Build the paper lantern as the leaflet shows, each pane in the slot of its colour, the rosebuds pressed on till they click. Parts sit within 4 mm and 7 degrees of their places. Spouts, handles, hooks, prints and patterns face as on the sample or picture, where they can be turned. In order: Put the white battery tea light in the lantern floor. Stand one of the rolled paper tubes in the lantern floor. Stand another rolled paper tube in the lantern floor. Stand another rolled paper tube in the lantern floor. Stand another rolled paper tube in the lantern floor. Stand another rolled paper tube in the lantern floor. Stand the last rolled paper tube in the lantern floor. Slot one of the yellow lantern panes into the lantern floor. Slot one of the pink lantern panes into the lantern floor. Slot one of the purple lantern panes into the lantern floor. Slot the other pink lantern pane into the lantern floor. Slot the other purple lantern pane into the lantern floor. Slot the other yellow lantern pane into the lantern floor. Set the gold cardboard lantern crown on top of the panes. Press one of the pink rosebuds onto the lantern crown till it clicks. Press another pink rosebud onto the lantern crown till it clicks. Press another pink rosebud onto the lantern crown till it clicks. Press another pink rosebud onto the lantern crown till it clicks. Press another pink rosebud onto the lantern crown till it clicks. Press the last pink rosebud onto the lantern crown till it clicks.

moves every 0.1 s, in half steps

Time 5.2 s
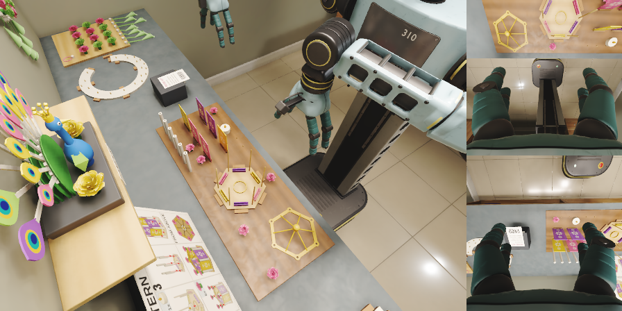C556 R491620456500600500553500415111t519434631i519566631m481566631r481434631e544571512 L545619352500600500447500585112t519566631i519434631m481434631r481566631e608575308

R504498501 L504500499
B504499500
B515496501
R500500498 B528492502
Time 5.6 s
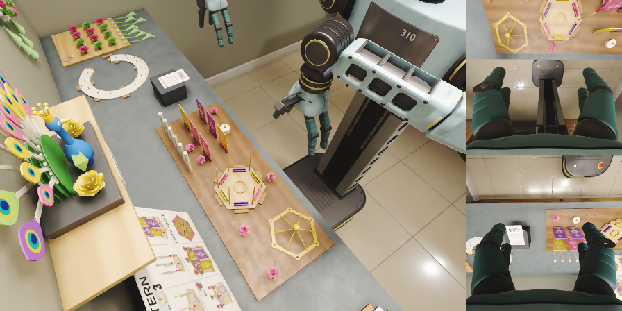C556 R489619456500600500553500415111t519434631i519566631m481566631r481434631e542571511 L543618351500600500447500585112t519566631i519434631m481434631r481566631e605575307

B537490502
L488504496 B538489502
B533491501
B522494501
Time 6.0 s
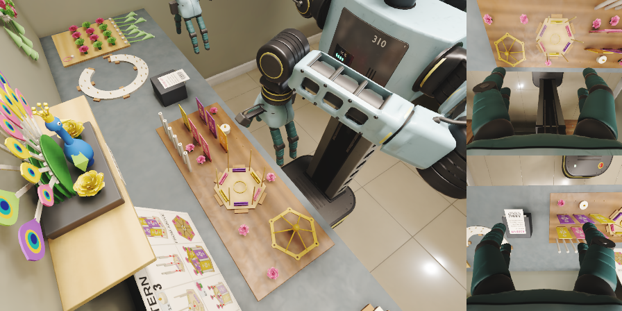C556 R470621449501600500553500415111t519434631i519566631m481566631r481434631e526570506 L525620345501600500447500585112t519566631i519434631m481434631r481566631e590575303

hold
hold
hold
hold
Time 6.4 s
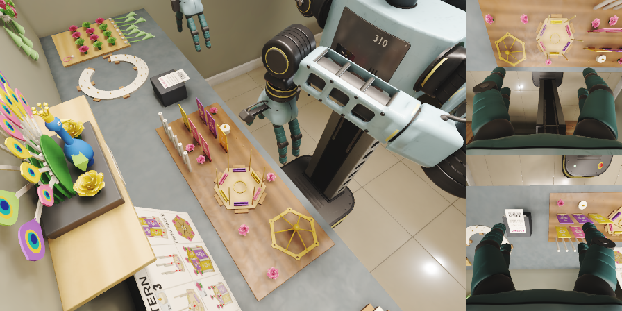C556 R473619450500600500554500416111t519434631i519566631m481566631r481434631e524571506 L528618346500600500446500584112t519566631i519434631m481434631r481566631e589575302

hold
hold
hold
hold
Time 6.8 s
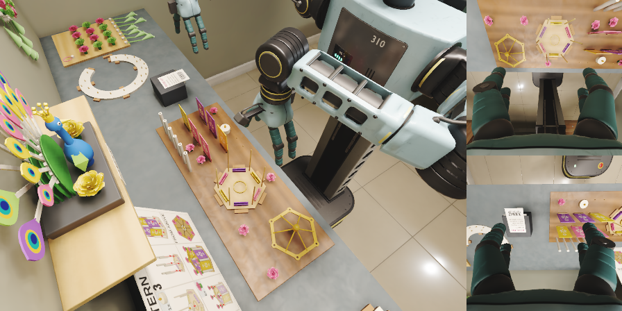C556 R471620449501600500553500416111t519434631i519566631m481566631r481434631e524571505 L526619345501600500446500584112t519566631i519434631m481434631r481566631e588575302

R508496501
R504500501
R496508497497506504500
R491518493495514507500
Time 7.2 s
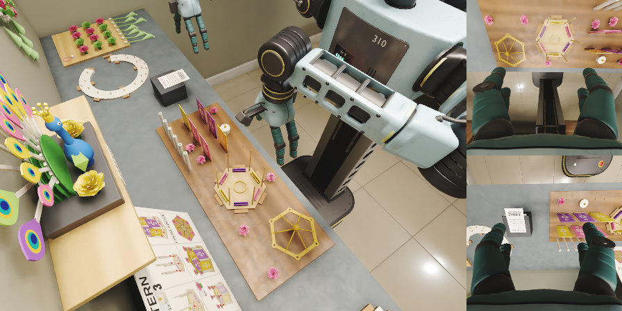C556 R471620449499600499552500415111t519434631i519566631m481566631r481434631e524571505 L526619345501600500446500584112t519566631i519434631m481434631r481566631e588575302

R488528488492524511500e501514506
R483538481485532516500e505514509
R478550472479542519500e504522511
R476558460470548522500e504534513
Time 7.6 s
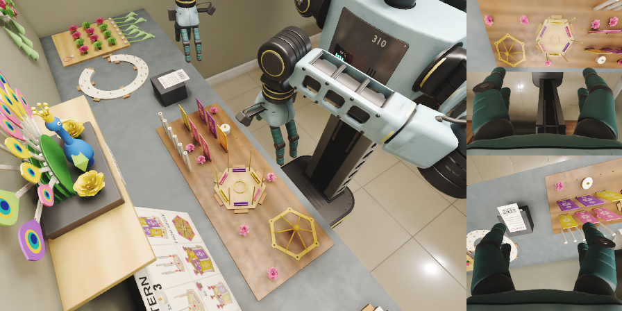C556 R467628445489599491533495406111t519434631i519566631m481566631r481434631e524574507 L526619345500600500446500584112t519566631i519434631m481434631r481566631e588575302

R476564444462554523500e502550514
R482564420450556521500e500556512
R494560394439556517500e498562510
R512550366424554509500e495568505
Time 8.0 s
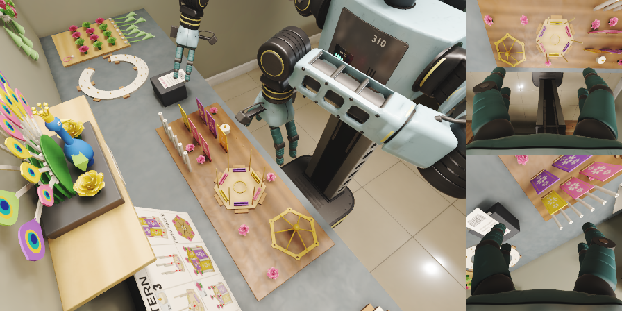C556 R463639431472591469503469405111t519434631i519566631m481566631r481434631e524583509 L526619345501600500446500584112t519566631i519434631m481434631r481566631e588575302

R535530339411548501500
R534488327398536503500e491568495
R496426352399520527500e491538495
R460366393409502555500
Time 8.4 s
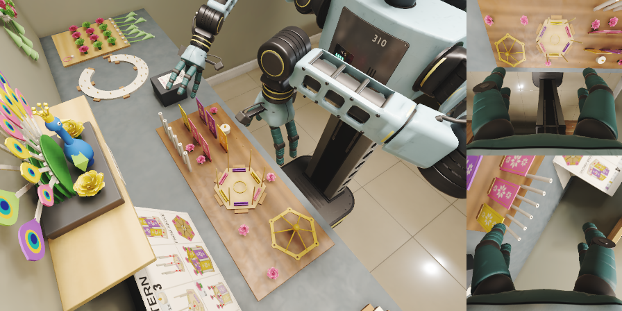C556 R464634403456559433490422438111t519434631i519566631m481566631r481434631e523594508 L526619345501600500446500584112t519566631i519434631m481434631r481566631e588575302

R460332427422482571500
R498330445434462573500
R552350449446440565500
R607384448458420550500e498498500 Le498502502
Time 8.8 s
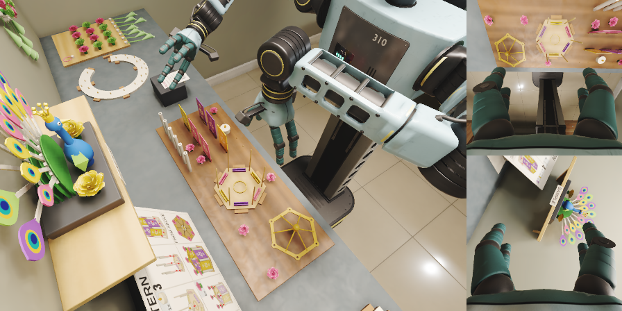C556 R464605392461510408535410475111t519434631i519566631m481566631r481434631e523591509 L526619345501600500446500584112t519566631i519434631m481434631r481566631e588575302

R660428443473402530500e487524492
R700482446498388516500e477540480 Le497510504
R712528461525386508500e466534471
R698570486551394508500
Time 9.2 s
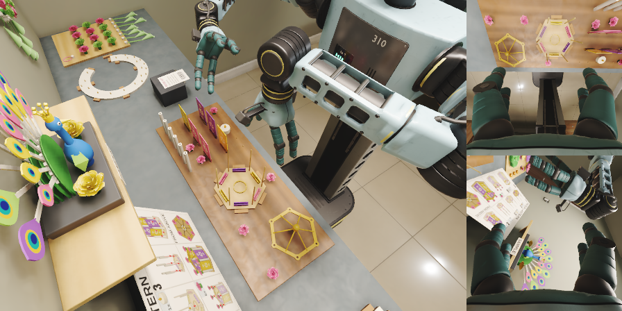C556 R499602383523507403549413505111t519434631i519566631m481566631r481434631e521595507 L526619345501600500446500584112t519566631i519434631m481434631r481566631e588575302

R664604515575408513500
R615626540592428520500
R564630558601450529500
R516622567603472538500
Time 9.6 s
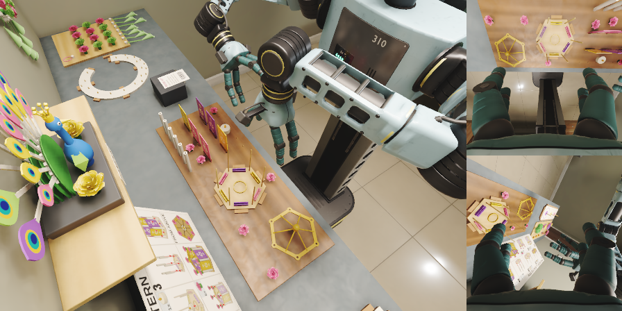C556 R518621389553549431558420488111t519434631i519566631m481566631r481434631e514599500 L526619345501600500446500584112t519566631i519434631m481434631r481566631e588575302

R477604571600492546500e461494450
R449580569593506551500
R434556565583516553500
R427532558569524553500
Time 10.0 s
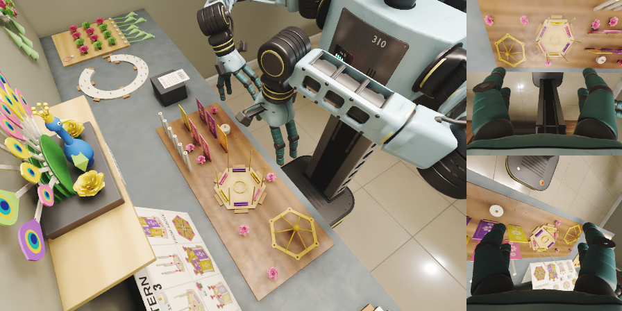C556 R510639404531592476576461449111t519434631i519566631m481566631r481434631e509598492 L526619345501600500446500584112t519566631i519434631m481434631r481566631e588575302

R430514548555526551500
R439502539542524545500
R451494529531520535500
R467494519520516525500
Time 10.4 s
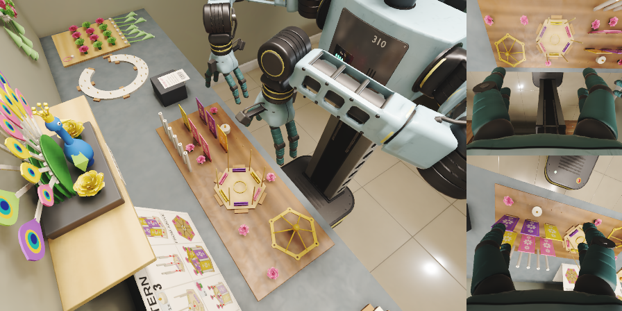C556 R498640411505600497574494433111t519434631i519566631m481566631r481434631e506596488 L526619345501600500446500584112t519566631i519434631m481434631r481566631e588575302

R482494509512508516500
hold
hold
R502498500
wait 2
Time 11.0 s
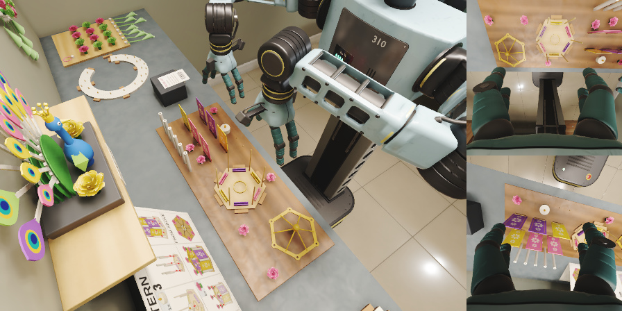C556 R497639412500600500572500431111t519434631i519566631m481566631r481434631e505596487 L526619345501600500446500584112t519566631i519434631m481434631r481566631e588575302

hold
hold
R504498499
hold
hold
R504498501
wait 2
R504504501t500506500i500494500m500494500r500506500 L508502489500496500500
R502510500t500512500i500488500m500488500r500512500 L515506478500490500500
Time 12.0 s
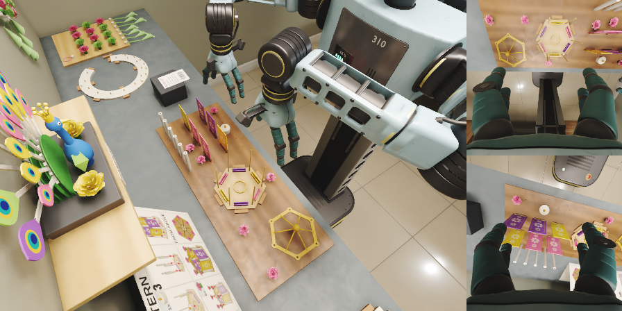C556 R497640412500600500572500431108t519438631i519563631m481563631r481437631e505596487 L526619344501600500445500584112t519566631i519434631m481434631r481566631e589575302

R502524498t500512500i500488500m500488500r500512500 L529514454500480500500
R504538499t500511500i500489500m500489500r500511500 L542518436500470500500
R504554499500502500500t500511500i500489500m500489500r500511500 L553524419500462500500
R504566501t500511500i500489500m500489500r500511500 L558526412500460500500
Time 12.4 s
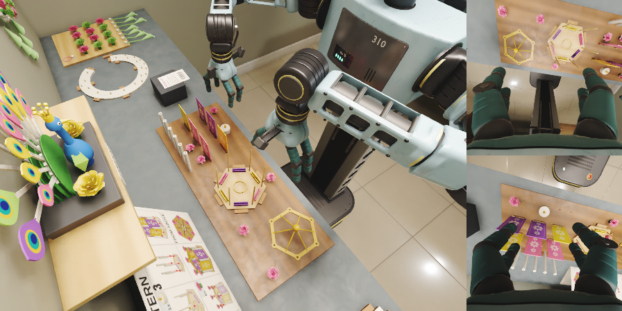C556 R497646412500600500572500431083t519451631i519550632m481550632r481450632e506598487 L532622335500600500433500575112t519566631i519434631m481434631r481566631e597578296

R502574500t500511500i500489500m500489500r500511500e502516498 L559526408500458500500
R502580500t500509500i500489500m500489500r500511500e502516500 L559526408500458500500
R502582500t500504500i500496500m500496500r500504500 L558526410498458500500
R504582501t500503500i500496500m500496500r500504500 L558526410498458498500
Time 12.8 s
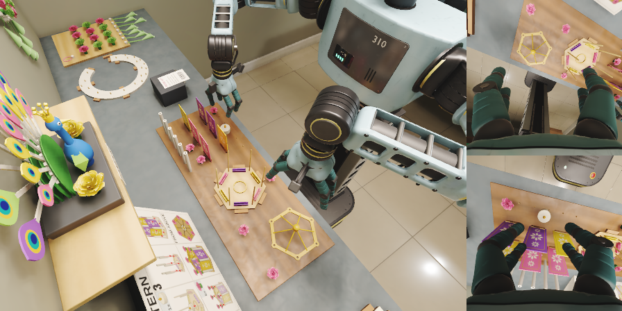C556 R497661411501600500572500430060t519462631i519539632m481539632r481461632e506601487 L543627317500600500415499553112t519566631i519434631m481434631r481566631e613581289

R504580501t500503499i500496499m500496499r500504499 L559526408498458498500
R502576502t500509498i500487498m500487498r500513498 L558526410500458500500
R502566502t500503499i500496499m500496499r500504499 L556524411500458500500e576508493
R502554500t500498500i500502500m500502500r500498500 L551522419498462500500e563506497
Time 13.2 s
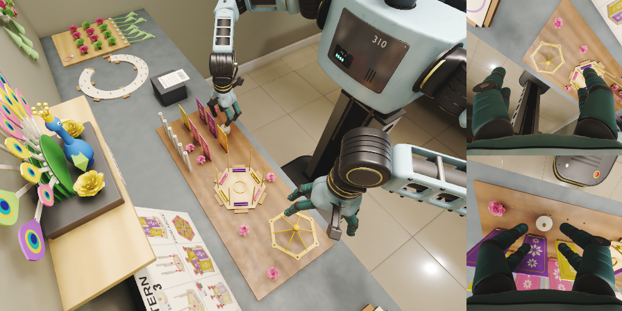C556 R497674412501600500572500430047t519468630i519531630m481531630r481469630e507605486 L553632301500600501404500529112t519566631i519434631m481434631r481566631e627584287

R502540500t500495501 L542518438498470500500
R502530502 L529512458498480500500
R502522502 L515506478
R502518502
